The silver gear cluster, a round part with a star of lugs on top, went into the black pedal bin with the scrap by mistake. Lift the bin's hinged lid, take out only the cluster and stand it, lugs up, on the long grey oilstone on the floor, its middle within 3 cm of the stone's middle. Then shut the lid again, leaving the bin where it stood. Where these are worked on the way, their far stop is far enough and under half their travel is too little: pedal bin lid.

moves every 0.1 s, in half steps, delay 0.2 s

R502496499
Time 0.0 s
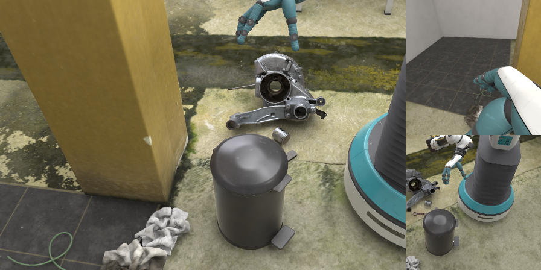C548 R524643438479574436403490521096t515488623i521606624m504606625r487607622l472604602e556655529

hold
R503496497498500499500
R504498495494502498500
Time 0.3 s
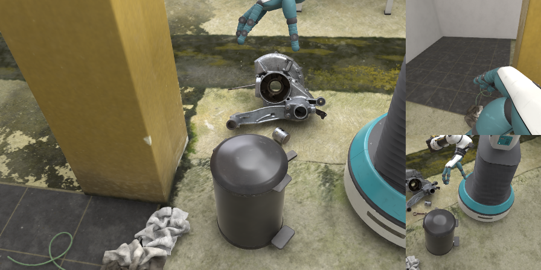C548 R524643438479574436403490521096t515488623i521606624m504606625r487607622l472604602e555656529

R503502490491502495500
R504506487486502492500
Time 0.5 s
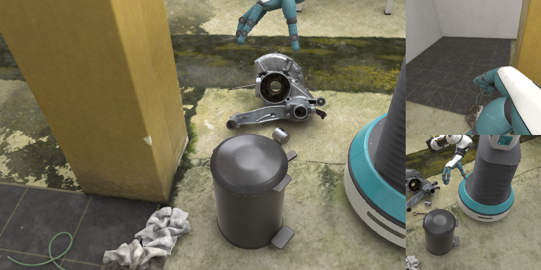C548 R524643437479573435403491521096t515488623i521606624m504606625r487607622l472604602e556656529

R503508482482502489500
R504510478479504486500
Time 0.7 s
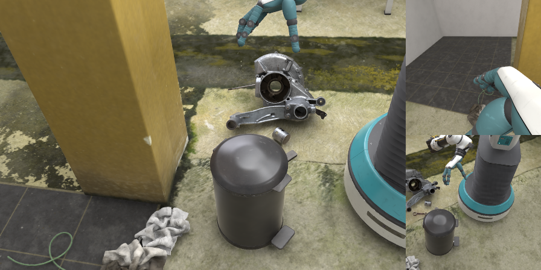C548 R524644436480571432403494522096t515488623i521606624m504606625r487607622l472604602e556656529

R505510474476506483500
R506512471470506479500
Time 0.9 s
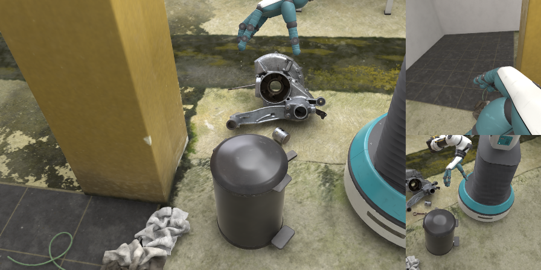C548 R524645433483566426403501524096t515488623i521606624m504606625r487607622l472604602e556658529

R507516469467506476500
R507518467464508473500
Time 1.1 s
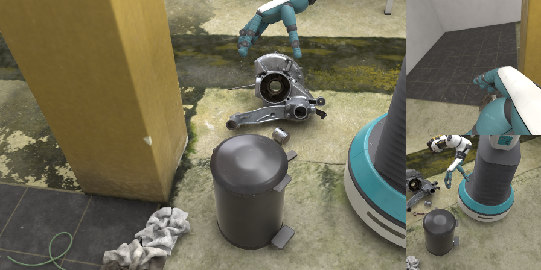C548 R524646431485561422403508525096t515488623i521606624m504606625r487607622l472604602e557660528

R507520467460510470500
R507522467457512467500
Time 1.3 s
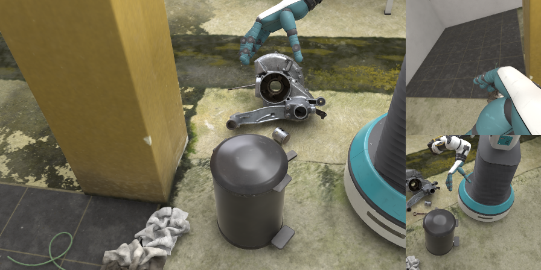C548 R525649427488550414406522526096t515488623i521606624m504606625r487607622l472604602e558662527

R507524467456512463500
R507526467453514458500
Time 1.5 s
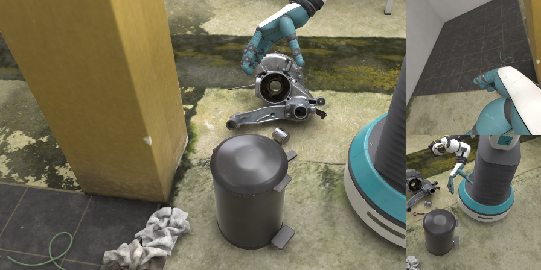C548 R525650424489542410409532526096t515488623i521606624m504606625r487607622l472604602e559665527

R507528469450516455500
R506532471449518451500
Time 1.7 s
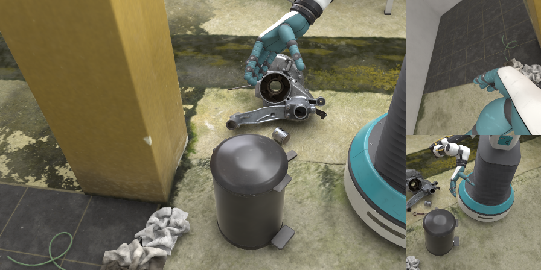C548 R526653420490526404417551523096t515488623i521606624m504606625r487607622l472604602e561668526

R505536472448520446500
R504538476448522442500
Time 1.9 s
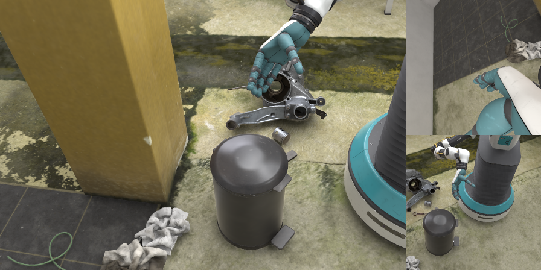C548 R526656417487511402428567517096t515488623i521606624m504606625r487607622l472604602e564672526

R506540479446522440500
R505544483445524437500
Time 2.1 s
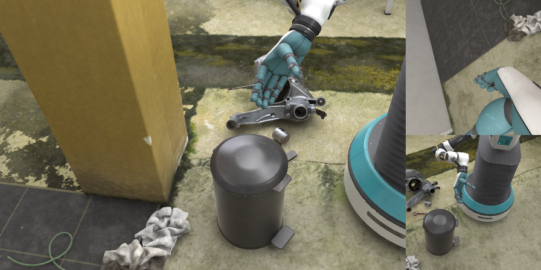C548 R526659415481497402443582509096t515488623i521606624m504606625r487607622l472604602e567676526

R506548487444524433500
R504554493445526429500
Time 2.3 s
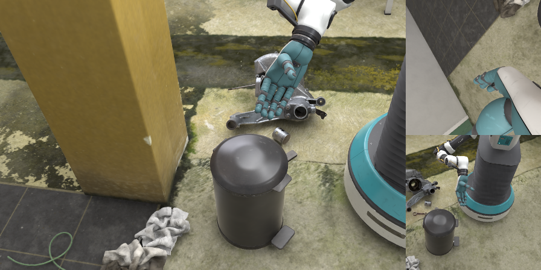C548 R526663413471485405462592497096t515488623i521606624m504606625r487607622l472604602e570680526

R505556497443528426500
R506562500443528426500
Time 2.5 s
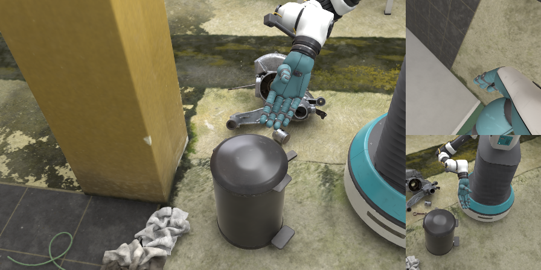C548 R526667413462478410478596485096t515488623i521606624m504606625r487607622l472604602e574684526

R509566505444528424500
R510568509445528423500
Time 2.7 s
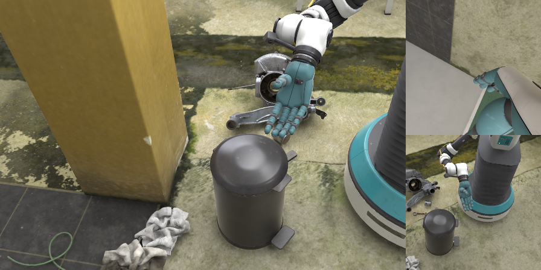C548 R525672413448472419499595469096t515488623i521606624m504606625r487607622l472604602e579687526

R511570513445530421500
R514574516445532421500
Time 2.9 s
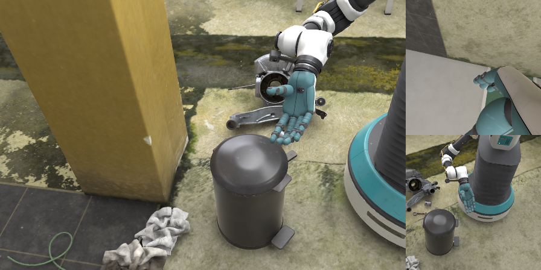C548 R525681415431475432522582447096t515488623i521606624m504606625r487607622l472604602e584691527

R517574519445530423500
R521574522444530424500
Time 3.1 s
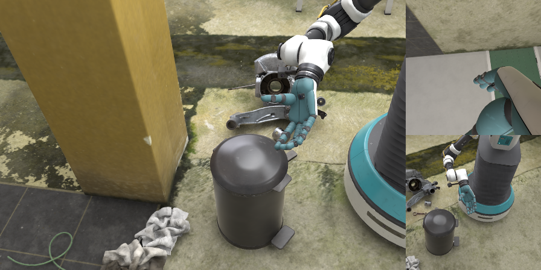C548 R526689417419483444534563431096t515488623i521606624m504606625r487607622l472604602e589693528

R522574525443530426500
R524574527445532427500
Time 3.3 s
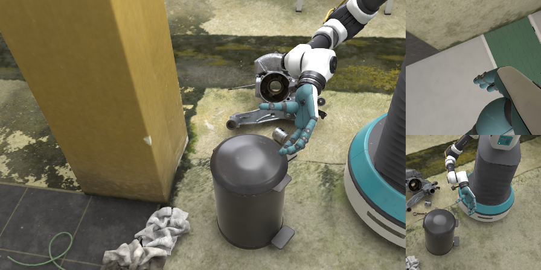C548 R527694419413491452539546421096t515488623i521606624m504606625r487607622l472604602e595696529

R527572528447532429500
R531568531446530431500
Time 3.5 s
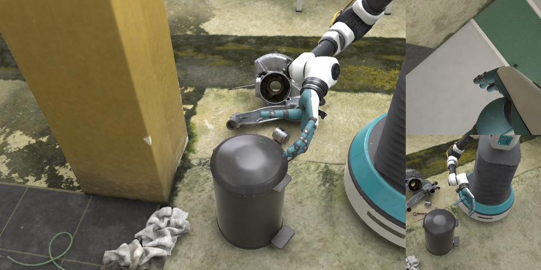C548 R529702422408505461539521410096t515488623i521606624m504606625r487607622l472604602e601698529

R532566534447530436500e564512509
R532564536449530438500e562510509
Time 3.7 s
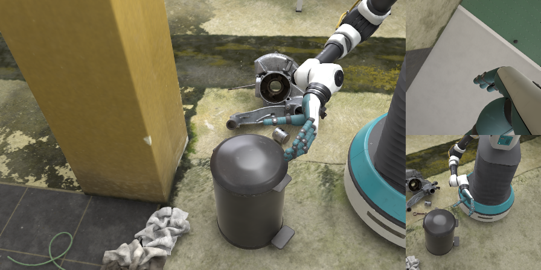C548 R532712426408524470529491405096t515488623i521606624m504606625r487607622l472604602e607699531

R534558536449530443500e558506510
R534556536450530447500
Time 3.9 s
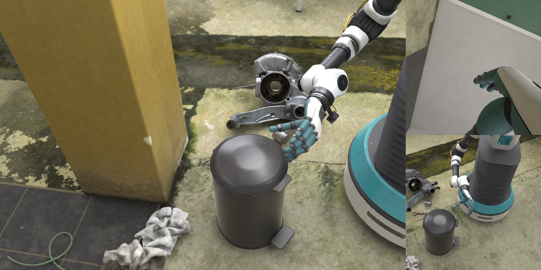C548 R534717428410534473519475405096t515488623i521606624m504606625r487607622l472604602e613700531

R534550536451530451500
R534548536454528454500
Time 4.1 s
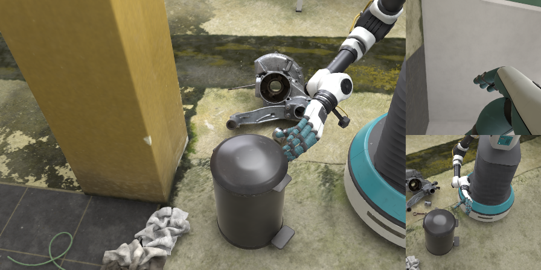C548 R538723432414545475504458409096t515488623i521606624m504606625r487607622l472604602e618700532

R533544538455528459500
R531540538460526464500
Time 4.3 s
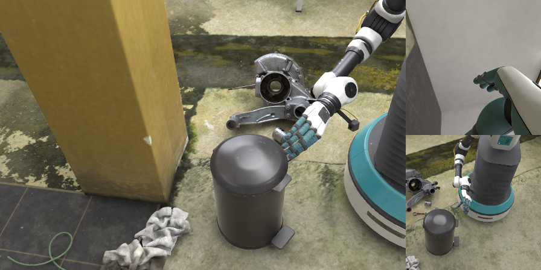C548 R541728435420554475488445417096t515488623i521606624m504606625r487607622l472604602e623700533

R530534535461526467500
R528530533465524470500
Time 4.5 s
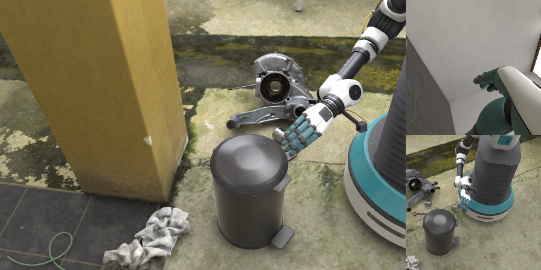C548 R544733439425560474474437427096t515488623i521606624m504606625r487607622l472604602e628700534

R526526532468522474500
R524524532471520477500
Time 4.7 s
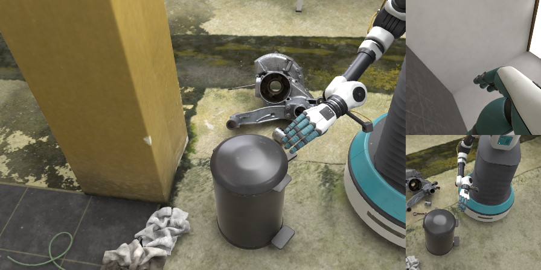C548 R547736442429565472462432438096t515488623i521606624m504606625r487607622l472604602e632700534

R523518529474518480500
R520516524478516483500
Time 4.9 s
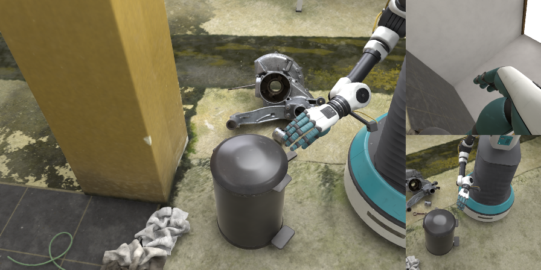C548 R549739445432567470453429448096t515488623i521606624m504606625r487607622l472604602e635699535

R517512521481514486500
R516510519484512489500
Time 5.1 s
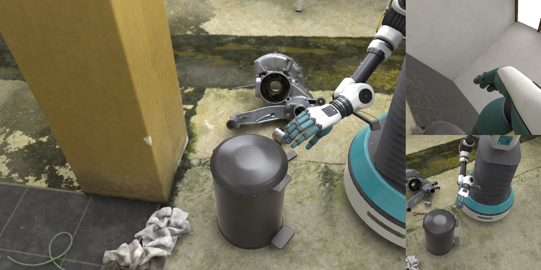C548 R551741448435569468445428458096t515488623i521606624m504606625r487607622l472604602e638699535

R512506516488508492500
R509504511491506495500
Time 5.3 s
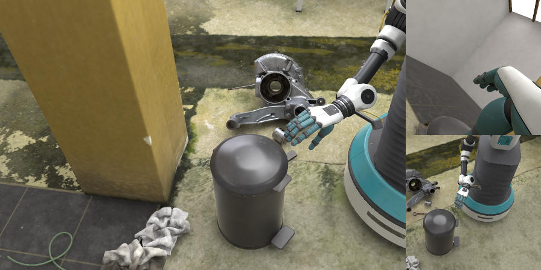C548 R552742449436570467441428462096t515488623i521606624m504606625r487607622l472604602e640698535

hold
R504498501498502499500
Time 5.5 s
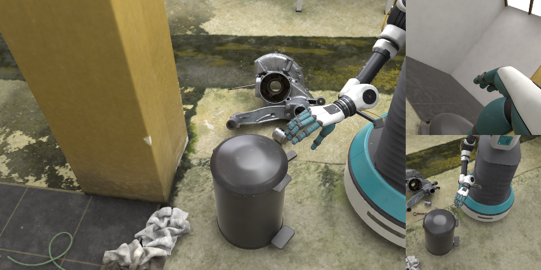C548 R553743450437570466439428466096t515488623i521606624m504606625r487607622l472604602e641698536

hold
hold
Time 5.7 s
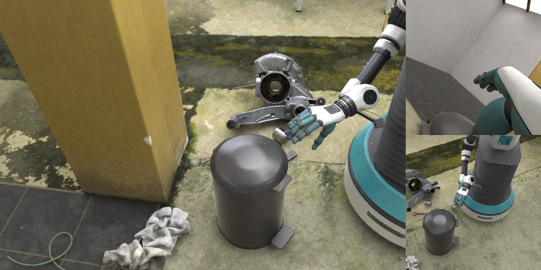C548 R553743450437570466439428467096t515488623i521606624m504606625r487607622l472604602e641698535

hold
hold
R502494501
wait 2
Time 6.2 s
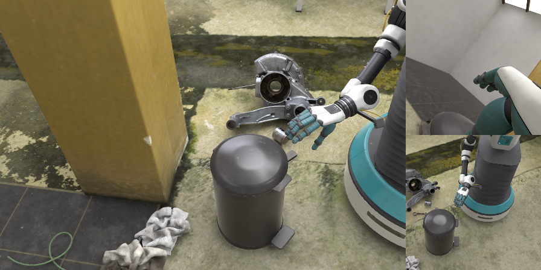C548 R554743450437569466439428467096t515488623i521606624m504606625r487607622l472604602e641698535

hold
R502498501
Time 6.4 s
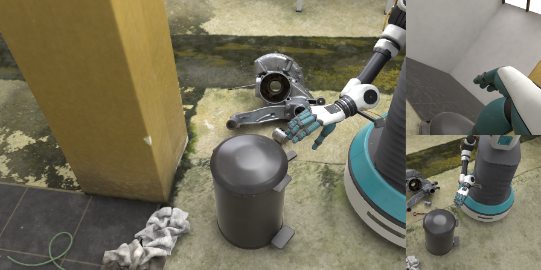C548 R554742450437570466439428467096t515488623i521606624m504606625r487607622l472604602e641698535

R504510501e498508501
R503528503501500498500e498524501
R503548503502500499500e498540501
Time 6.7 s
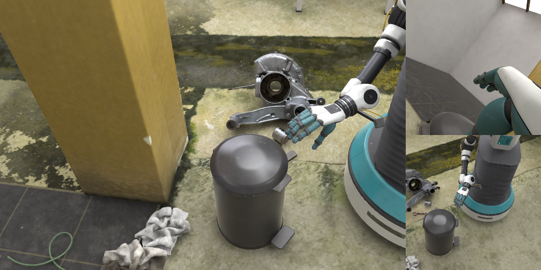C548 R554744451437570466439428467096t515488623i521606624m504606625r487607622l472604602e641698535

R504560501502500499500e496550501
R502556501e496552501
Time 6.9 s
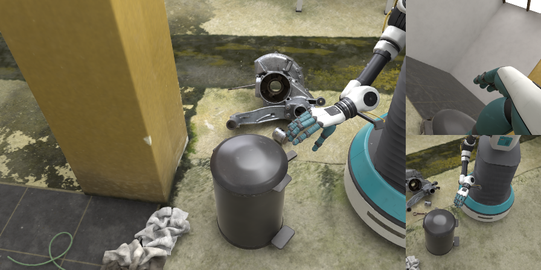C548 R554748451437570467438429467096t515488623i521606624m504606625r487607622l472604602e641701536

R502552501e493552502
R500544500e493550504
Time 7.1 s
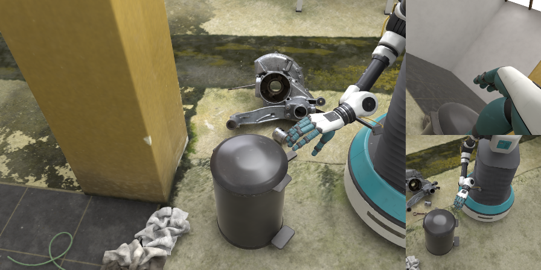C548 R554754451438571467438429466096t515488623i521606624m504606625r487607622l472604602e641706535

R501540498e495548503
R499534498e495546503
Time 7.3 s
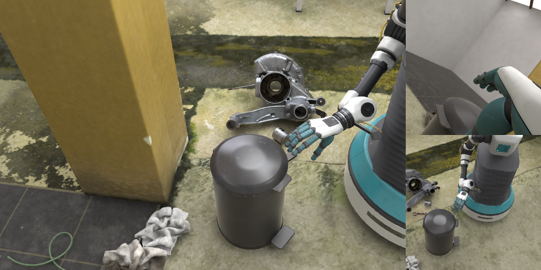C548 R554759451438571467438429466096t515488623i521606624m504606625r487607622l472604602e640711536

R499524498498500501500e495544505
R497508497497500503500e494532507
